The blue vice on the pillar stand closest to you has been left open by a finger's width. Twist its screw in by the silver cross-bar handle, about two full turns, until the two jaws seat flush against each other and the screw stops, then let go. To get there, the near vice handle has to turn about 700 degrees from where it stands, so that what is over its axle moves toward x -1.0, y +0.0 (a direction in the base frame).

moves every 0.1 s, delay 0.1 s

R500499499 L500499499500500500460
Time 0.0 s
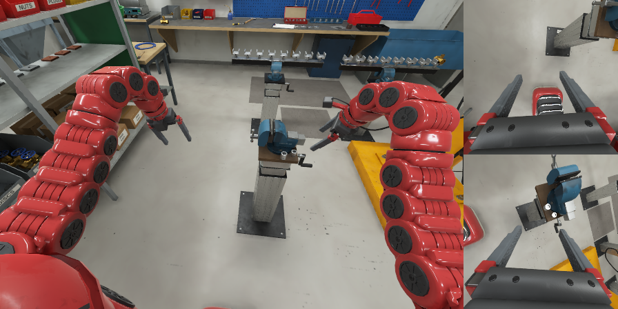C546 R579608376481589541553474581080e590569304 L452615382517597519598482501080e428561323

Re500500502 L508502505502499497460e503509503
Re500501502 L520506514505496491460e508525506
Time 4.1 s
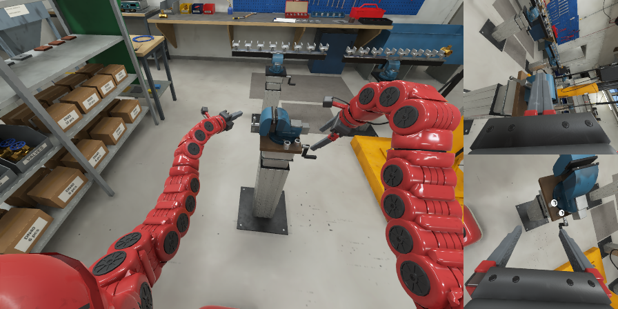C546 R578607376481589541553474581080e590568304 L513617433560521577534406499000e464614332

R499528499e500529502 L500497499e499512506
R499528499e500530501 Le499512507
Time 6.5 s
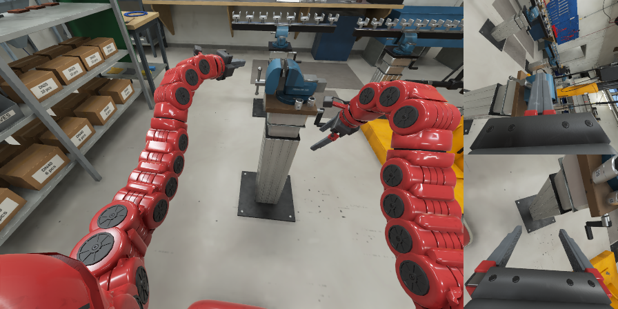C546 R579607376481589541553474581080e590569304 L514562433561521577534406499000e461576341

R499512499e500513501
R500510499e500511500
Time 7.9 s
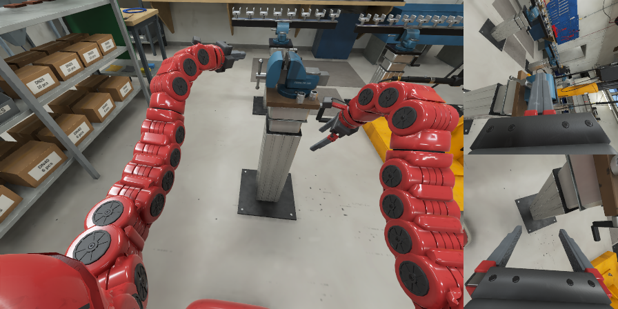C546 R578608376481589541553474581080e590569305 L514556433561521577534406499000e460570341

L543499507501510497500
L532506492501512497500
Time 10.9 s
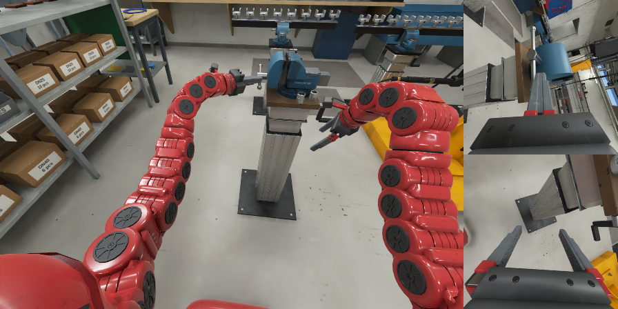C546 R579608376481589541553474581080e590570305 L530575426579516558528405489000e464588343

L503528543499480501500
L504511542500480501500
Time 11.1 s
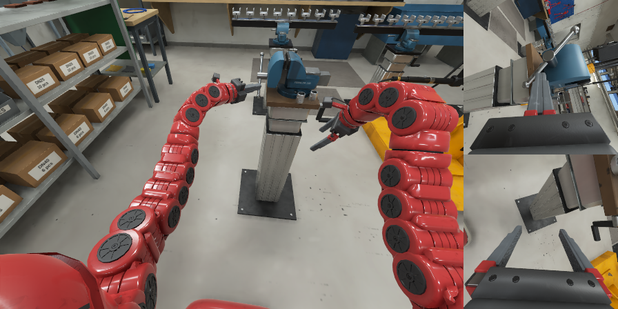C546 R579608376481589541553474581080e590569305 L531586431575517564529405491000e466592342

L501499534500484501500
L487493513500495501500
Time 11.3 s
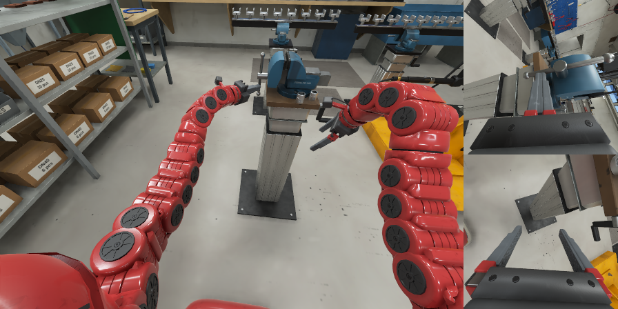C546 R579608376481589541553474581080e590569305 L531588438567517572530405495000e471591343

L472485493500505500500
L468468486501508500500
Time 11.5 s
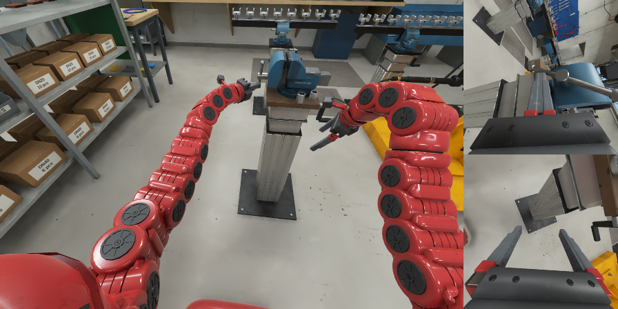C546 R578608376481589541553474581080e590569305 L531588442563518575531405497000e472588344

L479449486501507500500
L492436491
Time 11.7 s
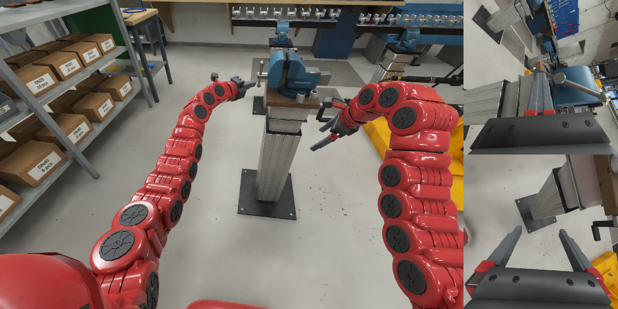C546 R579608376481589541553475581080e590569305 L525585440566518573530405496000e467588344

L500432495500502500500
L514438493
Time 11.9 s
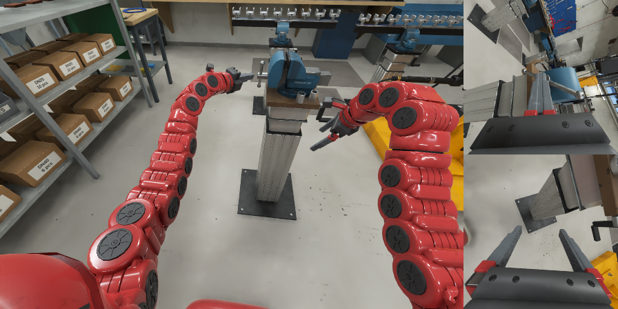C546 R579608376481589541553474581080e590569305 L523575438568517571530405494000e465582345

L526447489500502500500e511450499
Re502498499 L526472477500507500500
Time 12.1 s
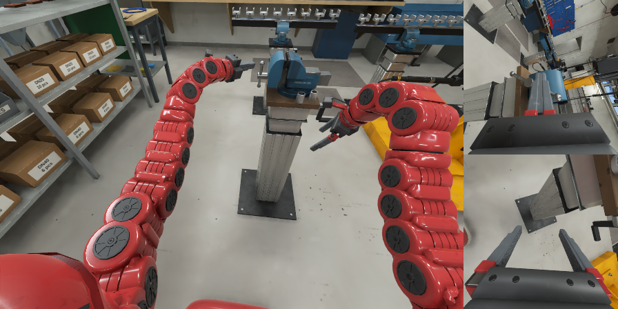C546 R579608376481589541553474581080e590569305 L524564438569517571530405494000e465573346

L517499468500512500500
L507525466500514500500
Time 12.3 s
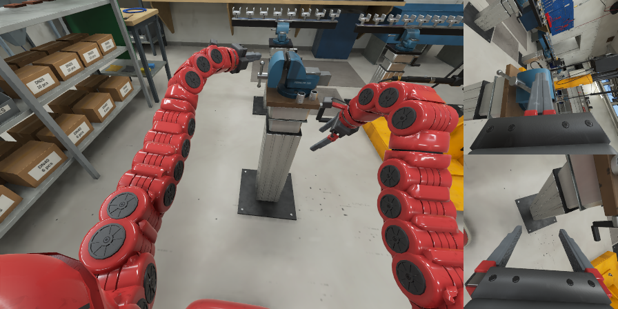C546 R578608376481589541553474581080e590569305 L529557435570517569530405493000e466567345

L501540472501512500500
L500555480500509500500
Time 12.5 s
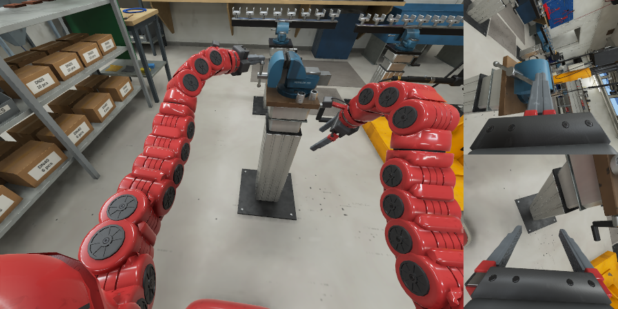C546 R578608376481589541553474581080e590569305 L531560430575517564529405491000e465571345

L500564492500504500500
L501566507499498500500
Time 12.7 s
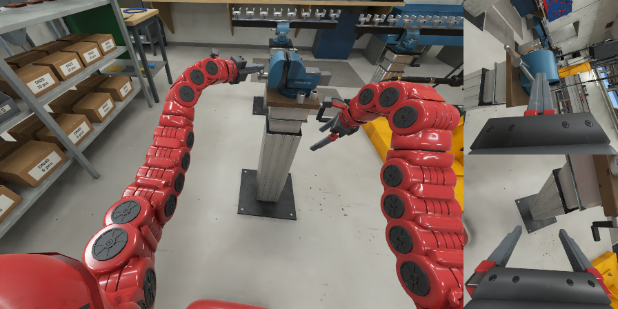C546 R579608376481589541553474581080e591569305 L531567426578517560529405489000e464580344

L502562521499492500500
L503546535499485500500
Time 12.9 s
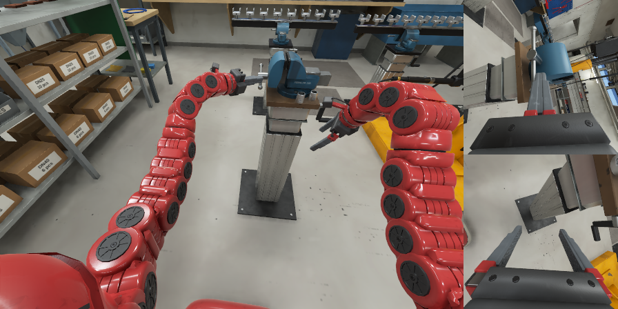C546 R579608376481589541553474581080e591569305 L531577426579517559528405489000e465588343

L503528543500481501500
L505510542500481501500
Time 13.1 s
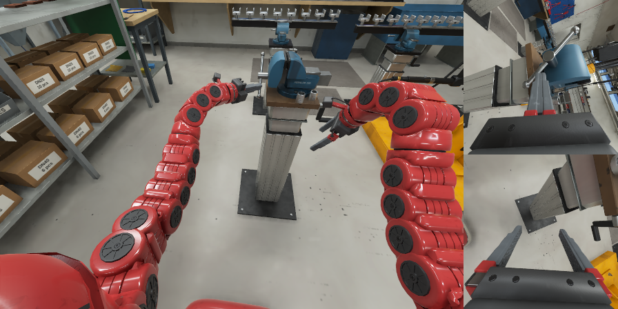C546 R579608376481589541553474581080e591569305 L531586431575517564529405491000e467592343

L502499534500484501500
L487492513500495500500
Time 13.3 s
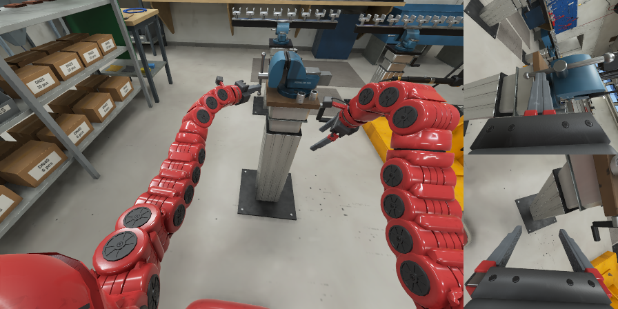C546 R579608376481589541553474581080e591569305 L532588438568517572530405495000e471591343

L472485492500505500500
L468468485501508500500
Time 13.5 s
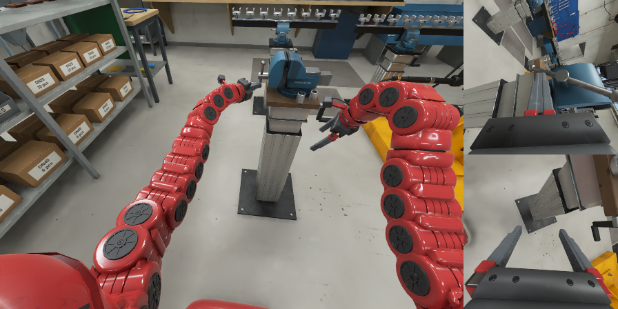C546 R578608376481589541553474581080e590569305 L532588442563518575530405497000e473588344

L478449486501507500500
L491436492
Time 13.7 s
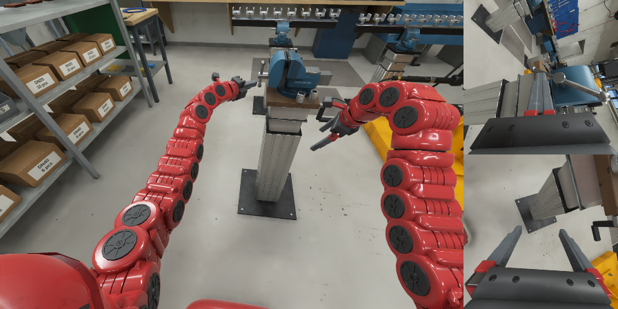C546 R579608376481589541553475581080e591569304 L526584440566517573530405495000e468588344

L501431495
L515438493
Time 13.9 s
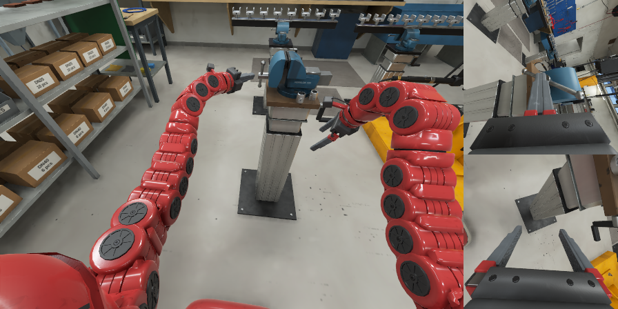C546 R579608376481589541553474581080e591569304 L524574438568517571530405494000e465582345

L526448489500502500500
L526473478500507500500
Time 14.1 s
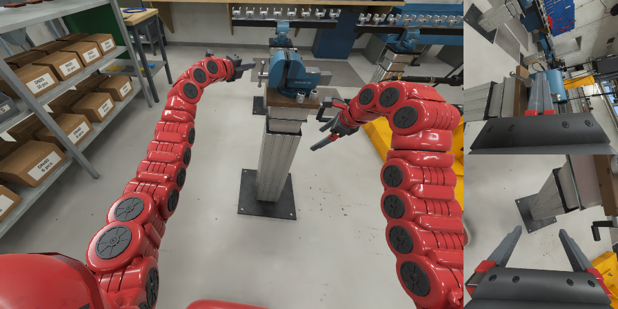C546 R578608376481589541553474581080e591569304 L525564438569517571530405494000e465573346

L518498467500512500500
L507524466500513500500
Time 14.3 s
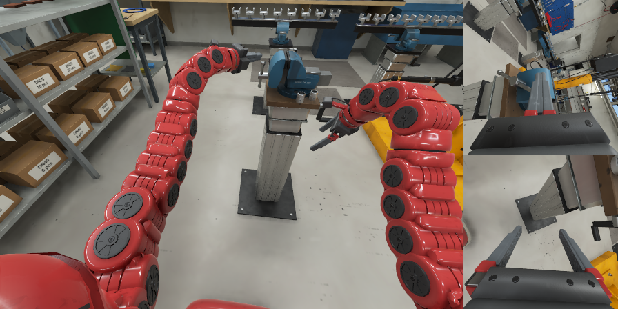C546 R578608376481589541553474581080e590569304 L530557435570517569530405493000e468568345

L501541471500512500500
L500554481500509500500
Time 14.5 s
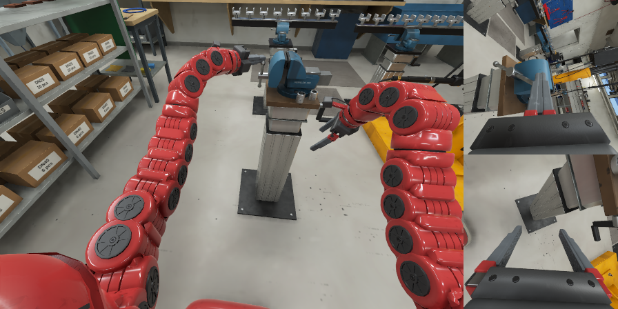C546 R578608376481589541553474581080e590569304 L532560430575517564529405491000e467572345

L500565492
L501566507499498500500
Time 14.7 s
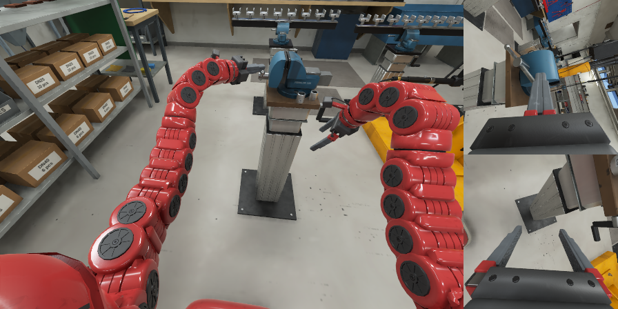C546 R579608376481589541553474581080e591569305 L532567426578517560529405489000e466581344

L501562520499492500500
L502548530499487501500
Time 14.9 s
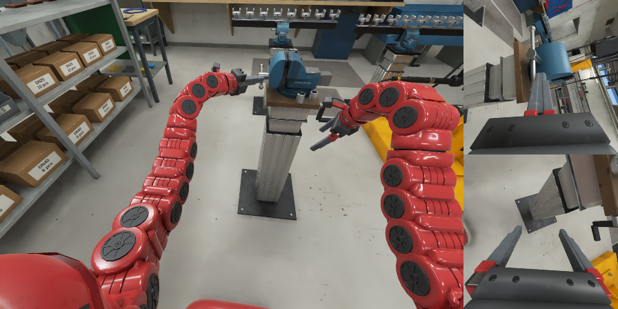C546 R579608376481589541553474581080e591569305 L532577426579517559528405489000e466588343

L502531533500486501500
L502514529500487501500
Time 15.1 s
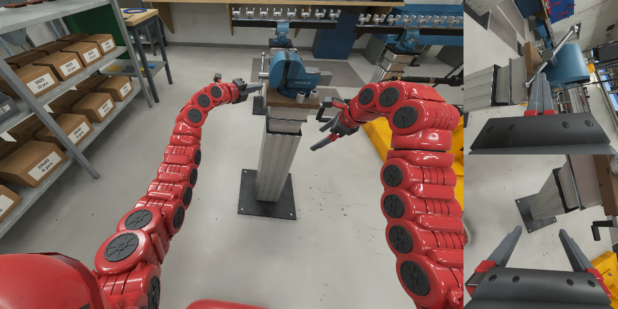C546 R579608376481589541553474581080e591569305 L532586430575517564529405491000e468593342

L502505523500489501500
L500502515
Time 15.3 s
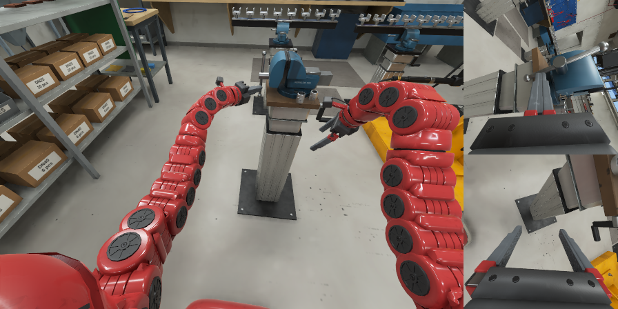C546 R578608376481589541553474581080e591569305 L533589435571517569529405493000e471593343

L499501508500496500500
hold
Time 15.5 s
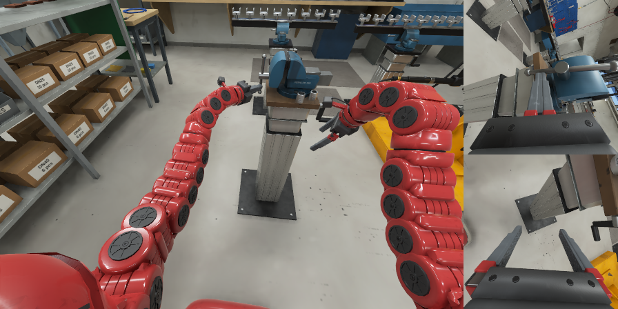C546 R578608376481589541553474581080e591569305 L533589438567517572530405494000e473592343

hold
hold
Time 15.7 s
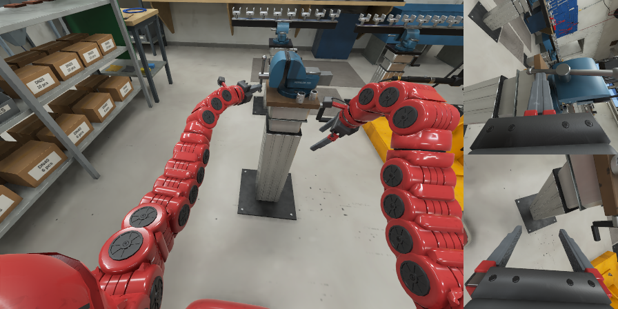C546 R579608376481589541553474581080e591569305 L533589439566517573530405495000e473592343

hold
L500500501
L500499503
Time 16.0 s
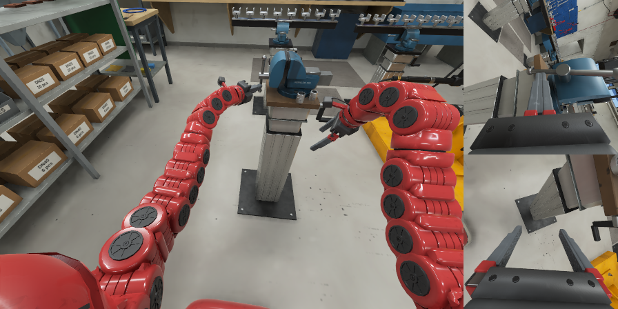C546 R579608376481589541553474581080e591569305 L533589439566517573530405495000e474592343

L500499505
L500498507
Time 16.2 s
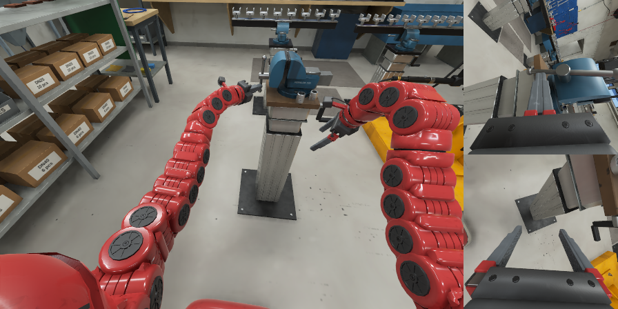C546 R579608376481589541553474581080e591569305 L533589439566517573530405495000e474592343

L501498507
L501498507
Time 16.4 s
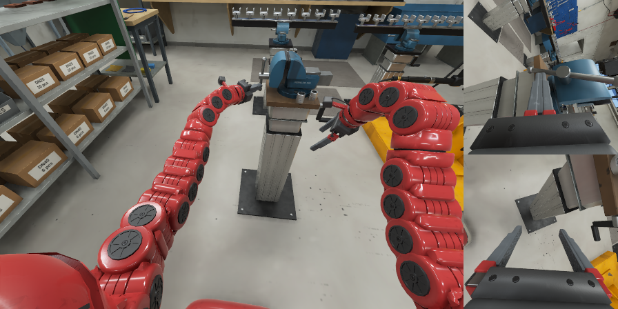C546 R579608376481589541553474581080e591569305 L533589440566517573530405495000e473591344

L501497507
L501497507
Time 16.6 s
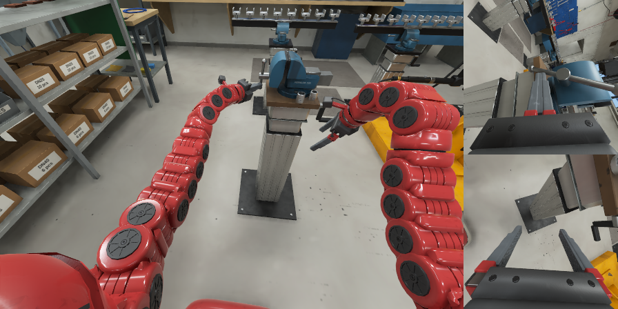C546 R579608376481589541553474581080e591569305 L533589441566517573530405495000e473589345

L500496508
L499500500
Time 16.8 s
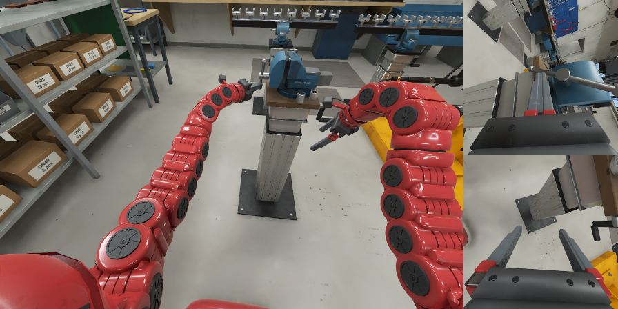C546 R579607376481589541553474581080e591569305 L534588442567517573530405495000e473587346

hold
hold
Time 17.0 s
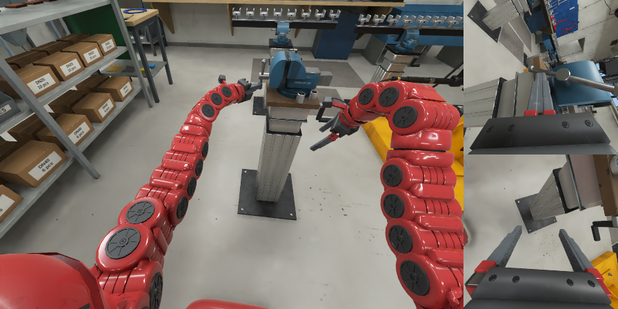C546 R579608376481589541553474581080e591569305 L533589441566517573530405495000e473587345

hold
hold
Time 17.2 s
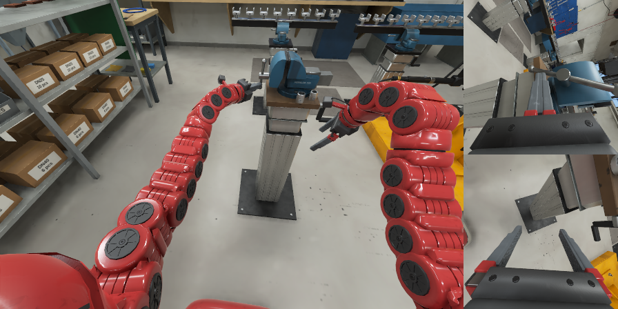C546 R579608376481589541553474581080e591569305 L533589441566517573530405495000e473588345

L501500500
L500501498
L497501492
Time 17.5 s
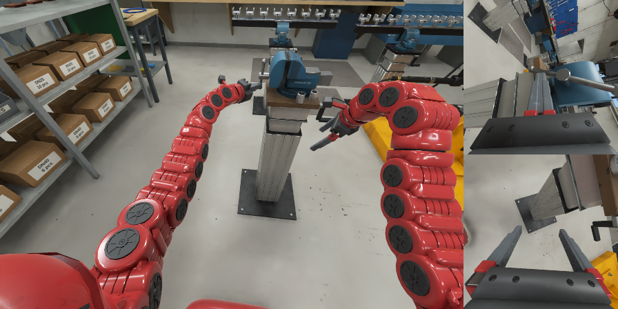C546 R579608376481589541553474581080e591569305 L533589441566517573530405495000e473588345

L491500484
L481498477
